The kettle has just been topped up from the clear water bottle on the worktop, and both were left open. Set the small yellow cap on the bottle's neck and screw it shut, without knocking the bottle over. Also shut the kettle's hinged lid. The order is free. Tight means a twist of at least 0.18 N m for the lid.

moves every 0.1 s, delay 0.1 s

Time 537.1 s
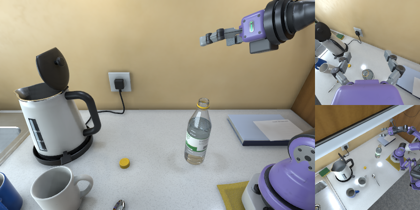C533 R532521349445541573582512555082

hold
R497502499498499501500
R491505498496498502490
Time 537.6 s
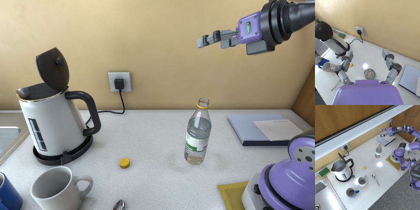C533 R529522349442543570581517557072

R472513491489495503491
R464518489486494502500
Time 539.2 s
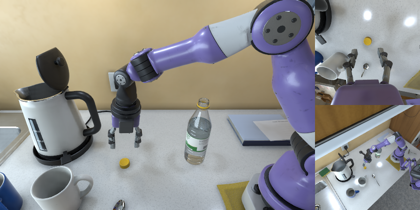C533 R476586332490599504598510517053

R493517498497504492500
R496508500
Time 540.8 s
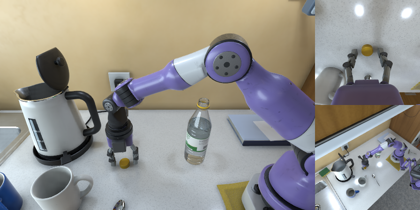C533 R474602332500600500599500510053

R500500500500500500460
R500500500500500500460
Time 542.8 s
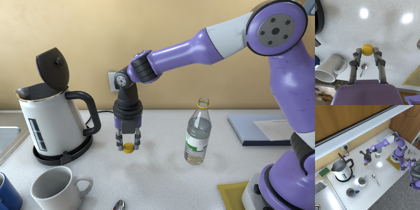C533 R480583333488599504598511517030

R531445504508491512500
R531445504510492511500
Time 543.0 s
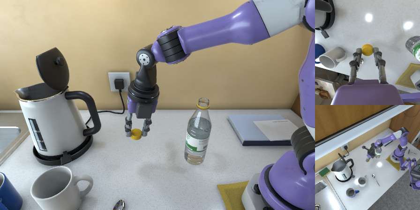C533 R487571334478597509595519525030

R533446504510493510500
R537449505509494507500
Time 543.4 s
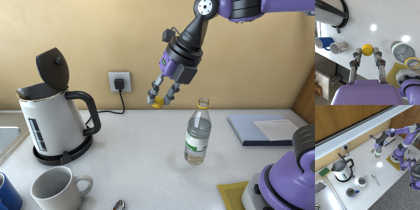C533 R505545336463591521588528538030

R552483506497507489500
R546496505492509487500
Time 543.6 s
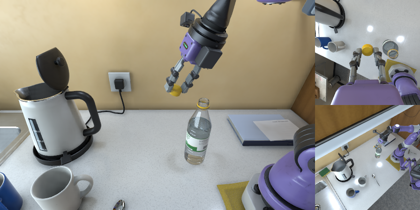C533 R514542337468592521591524535030

R537505503491510487500
R525506502493508490500
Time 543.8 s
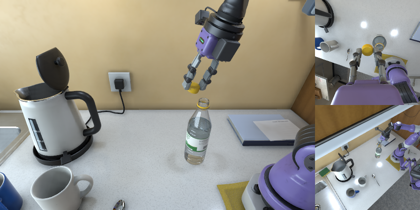C533 R523541338478596517595517527030

R515504502495505493500
R507502501
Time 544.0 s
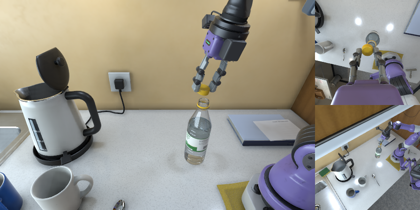C533 R527543338485598513597512521030

hold
hold
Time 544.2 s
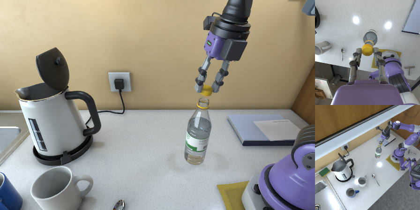C533 R529543338487598512597510520030

hold
R500502501496500496500
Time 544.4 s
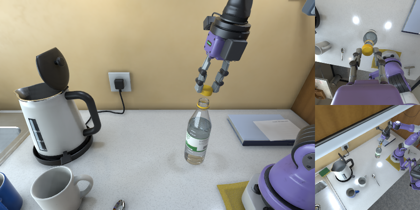C533 R529543338487598512597510520030

R499505502492500492500
R499508502492500491500
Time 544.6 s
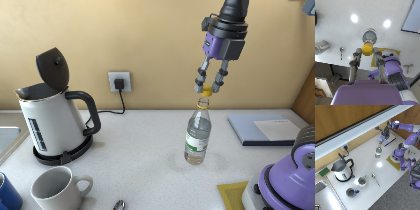C533 R528544339493600506598506520030

R499508501493500493500
R499507500
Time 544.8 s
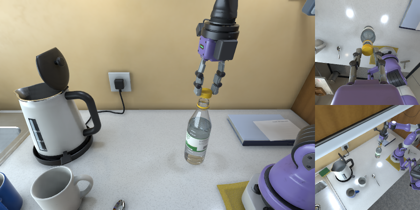C533 R528545339498600502598502519030

R500506500499500499500
R500505500
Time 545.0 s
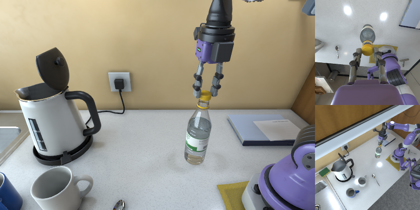C533 R528547339500600500598500519030

R500504500
R500504500
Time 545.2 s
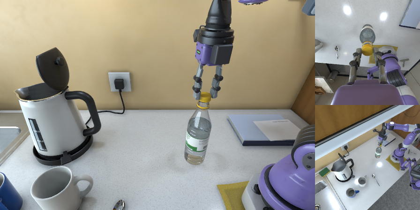C533 R528548339500600500598500519030

R500504500
R500504500
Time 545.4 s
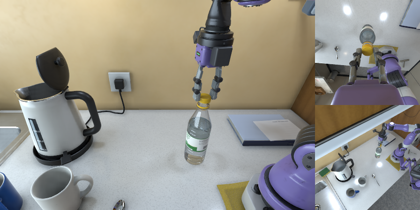C533 R528549339500600500598500519030

R500505500
R500504500
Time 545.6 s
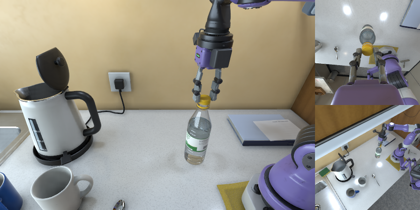C533 R528550339500600500598500519030

R500503500
R500504500
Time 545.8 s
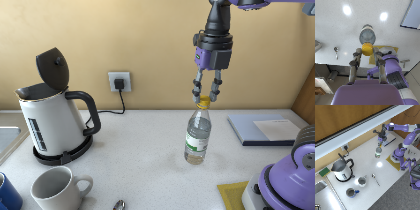C533 R528550339500600500598500519030

hold
hold
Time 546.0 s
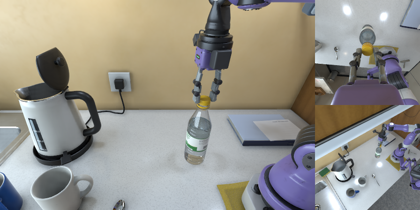C533 R528550339500600500598500519030

R500505500500508500500
R500506500500517500500
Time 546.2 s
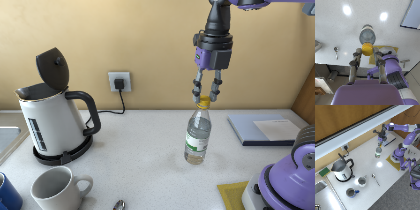C533 R528550339500600500598500518030

R500506500500528500500
R500506500500537500500
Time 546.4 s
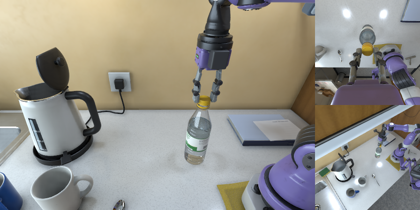C533 R528550339500600500600500502030

R500506500500545500500
R500506500500551500500
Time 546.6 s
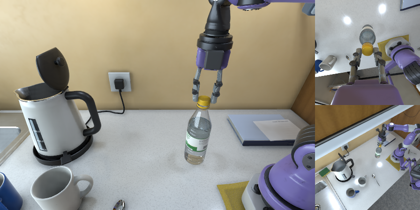C533 R528550339500600500596500472030

R500506500500554500500
R500507500500554500500
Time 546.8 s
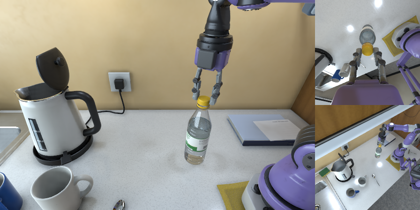C533 R528550339500600500571500429030

R501507500500554500500
R501507500500554500500
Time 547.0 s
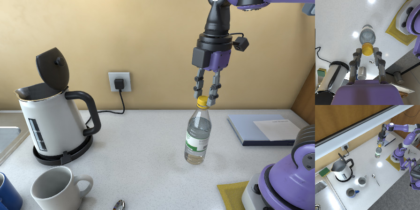C533 R528550339500600500537500407030

R500507500500554500500
R500507500500554500500
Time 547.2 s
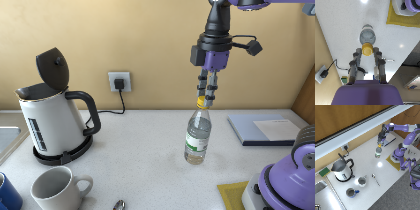C533 R528550339500600500508500400030

R501507499500554500500
R501507499500554500500
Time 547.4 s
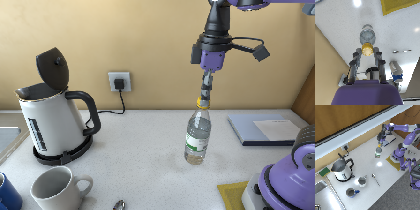C533 R528550339500600500468500405030

R501507500499554500500
R500507500499553500500
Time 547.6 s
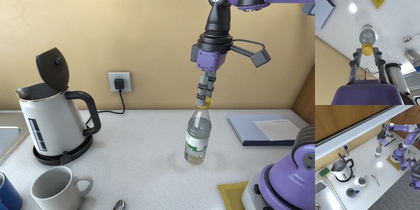C533 R528551339500600500426500433030

R500507499500553499500
R501507499500554500500
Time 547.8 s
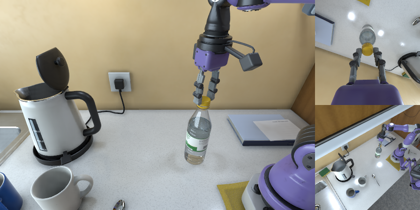C533 R528551339500600501409500458030

R501507499499554500500
R501507499499554500500
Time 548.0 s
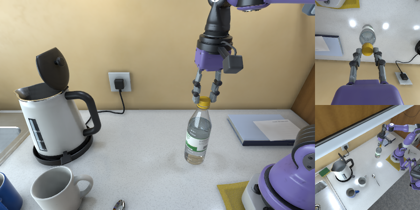C533 R528551339500600501400500497030

R501508499499554500500
R500509499499554500500
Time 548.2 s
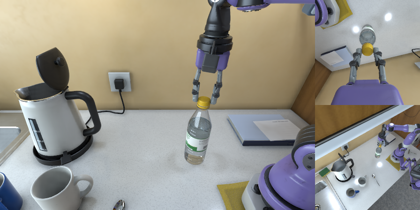C533 R528551339500600501407500537030

R500509499499554500500
R501510499500554500500
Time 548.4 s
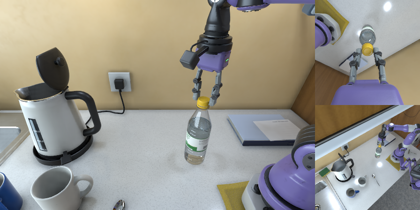C533 R528551339500600500429500571030

R501510499500554500500
R500510499499550500500
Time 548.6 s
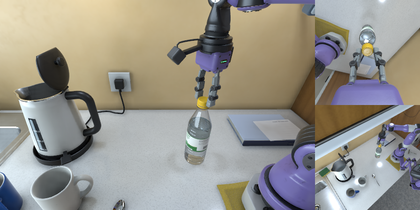C533 R528551339500600501472499596031

R500509500499532500500
hold
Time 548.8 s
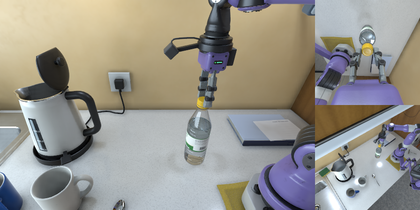C533 R528551339499600500495500600031

hold
hold
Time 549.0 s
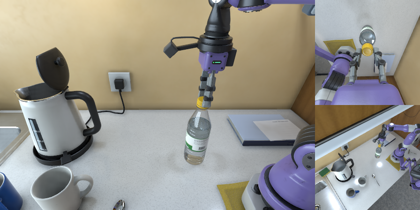C533 R528551339499600500499500600030

R501505500
R501501499500501499520
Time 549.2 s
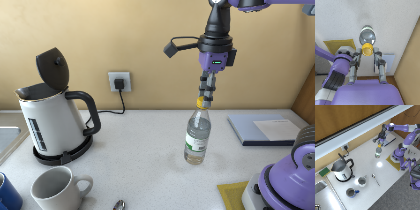C533 R528551339499600500499500600030

R501500499
hold
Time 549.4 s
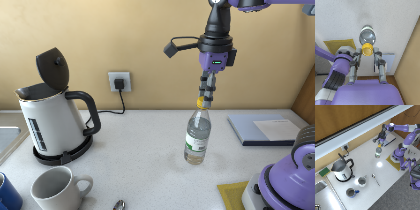C533 R528551339500600500499500600032

hold
hold
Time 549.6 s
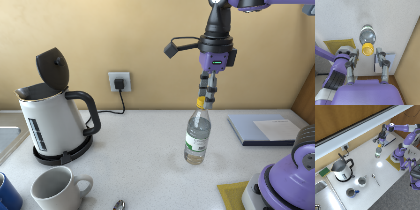C533 R528551339500600500500500600051

hold
hold
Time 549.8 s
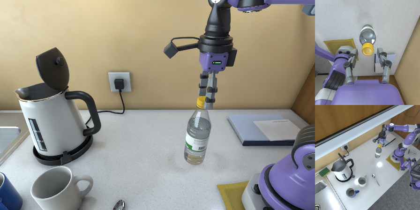C533 R528551339500600500500500600051

hold
R500495501502500503500
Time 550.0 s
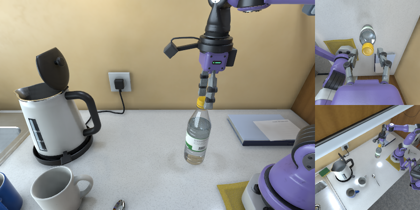C533 R528551339500600500500500600051

R499488501505500506500
R497478501509501510500
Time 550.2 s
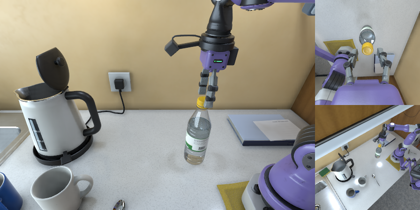C533 R528549339497600502500497600051

R492472503513501514491
R475474507513502518500
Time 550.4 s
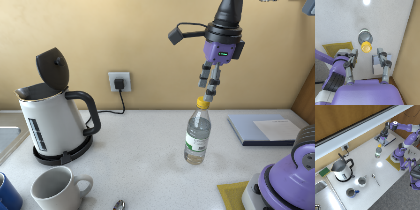C533 R527544339488599511501489599051

R455480510512503520480
R442486512509504520500
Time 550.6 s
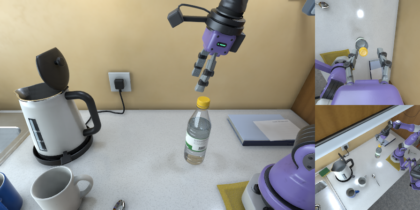C533 R520538341475595521505480598051

R436490514506504520469
R433491514505503521500
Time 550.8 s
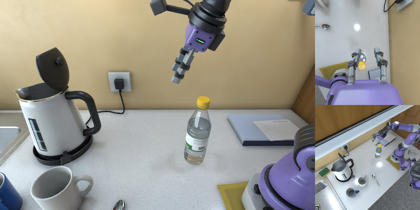C533 R503535345459587528513475596019

R433491514504503522489
R433491514503503522500
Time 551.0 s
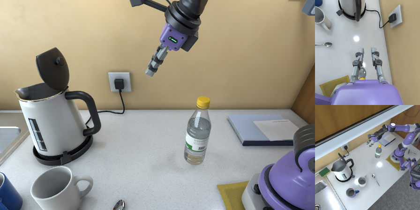C533 R492534347450581531517474595016

R434491513503503522490
R438493511502501519500
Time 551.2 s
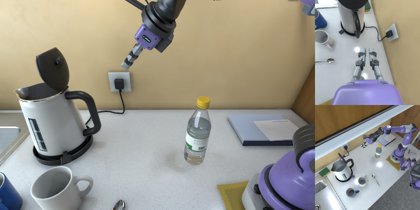C533 R474531351436569535525476594000

R442496509501500515500
R450501505501498510500
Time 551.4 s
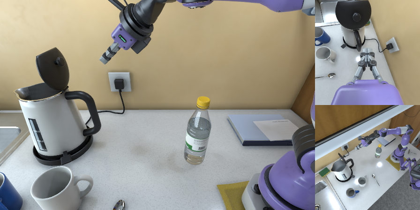C533 R464530353431563535527478594000

R459504501501497506500
R472505500
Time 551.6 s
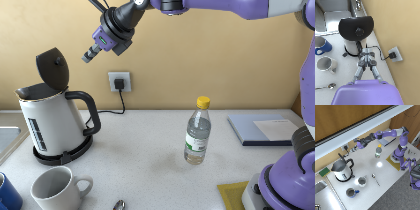C533 R454531353427559534527479594000

R483504500500498501500
R492503500
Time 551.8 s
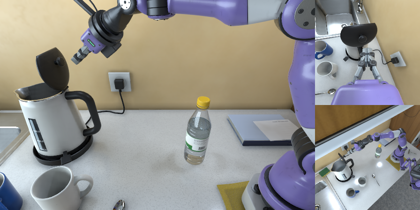C533 R449531353425558533526479594000

hold
hold
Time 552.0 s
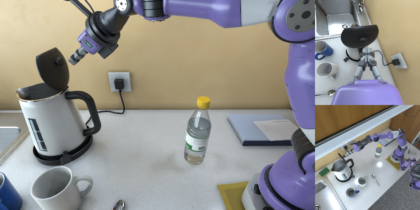C533 R448532353425558533525479595000

hold
R495500500
R489499500501499501500
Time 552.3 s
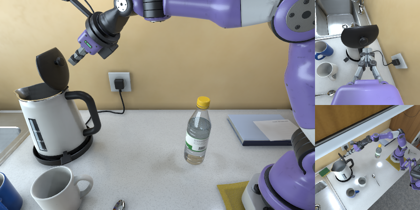C533 R447532353425557533525479595000

R483498500
R477499499501498502500
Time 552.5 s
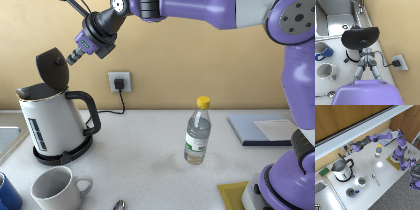C533 R444531353424557532525479595000

R472500499502497504500
R468501499503497507500
